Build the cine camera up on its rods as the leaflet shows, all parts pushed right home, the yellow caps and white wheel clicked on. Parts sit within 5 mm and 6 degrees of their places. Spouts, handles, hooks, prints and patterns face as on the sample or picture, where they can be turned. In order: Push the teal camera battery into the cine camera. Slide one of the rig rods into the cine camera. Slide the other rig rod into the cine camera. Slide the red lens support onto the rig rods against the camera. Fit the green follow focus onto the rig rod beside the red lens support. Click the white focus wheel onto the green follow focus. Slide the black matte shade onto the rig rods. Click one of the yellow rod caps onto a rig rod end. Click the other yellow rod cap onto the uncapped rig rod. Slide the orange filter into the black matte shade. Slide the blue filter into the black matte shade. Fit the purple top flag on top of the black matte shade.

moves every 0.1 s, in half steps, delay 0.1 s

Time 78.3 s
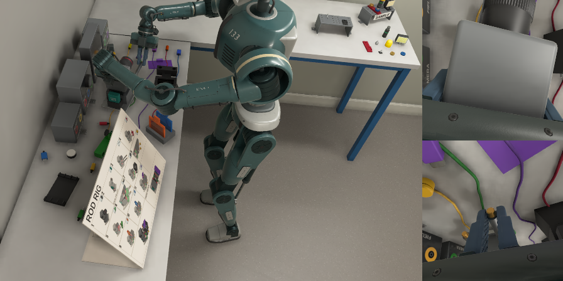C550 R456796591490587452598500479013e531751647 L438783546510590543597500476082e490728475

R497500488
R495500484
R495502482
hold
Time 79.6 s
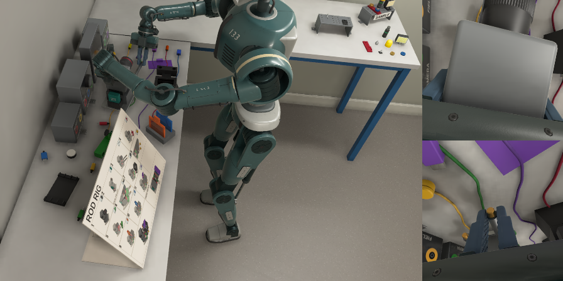C550 R457796591490587452598500479013e531751647 L438783546510590543597501476082e490728475

R496500486
R497500485
R496502483
R496502483
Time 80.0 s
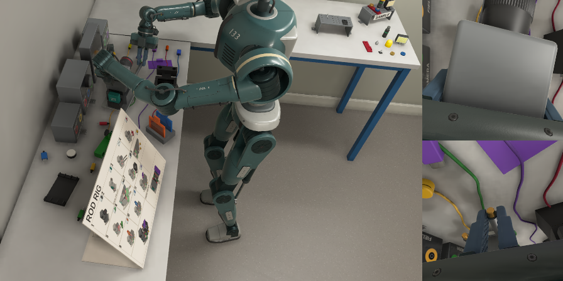C550 R456796591490588453598500479013e530751647 L438783546510590543597500476082e490728474

R496500483
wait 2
R497500488
R500498493
R502498499
R503496505
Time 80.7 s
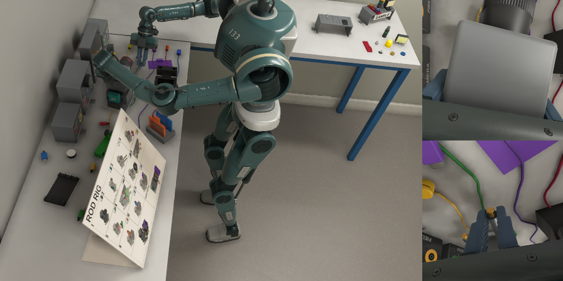C550 R456797591490588453598500478013e530751647 L438783546510590543597501476082e490728474

hold
R498500501
R497500492
R496500486
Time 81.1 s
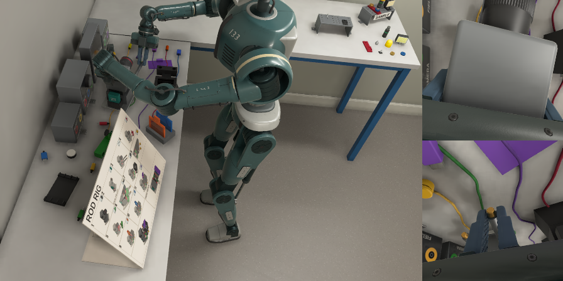C550 R457796591490587452598500479013e531751647 L438783546510590543597501476082e490728475

R497500485
R496502483
R496502483
hold
